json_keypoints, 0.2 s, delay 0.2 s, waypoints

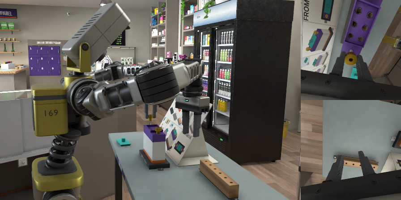R 349 -301 222, 0 0 -100, -24 97 0, 37. L 379 107 191, 0 0 -100, -100 8 0, 27. Base. Camera -147 -1109 479, 39 91 -16, 92 -40 1
{"right": {"points": [349.1, -301.3, 342.2, 355.3, -328.9, 222.2, 341.7, -273.8, 222.3]}, "left": {"points": [379.3, 106.7, 310.8, 356.0, 108.9, 190.8, 402.7, 105.1, 190.8]}, "base": [0.0, 0.0, 0.000]}

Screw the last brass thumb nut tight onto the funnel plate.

{"right": {"points": [349.0, -300.7, 342.1, 355.2, -328.3, 222.1, 341.6, -273.2, 222.1]}, "left": {"points": [378.4, 107.2, 294.8, 368.3, 107.9, 174.8, 388.5, 107.0, 174.8]}, "base": [-0.3, -0.1, 0.000]}
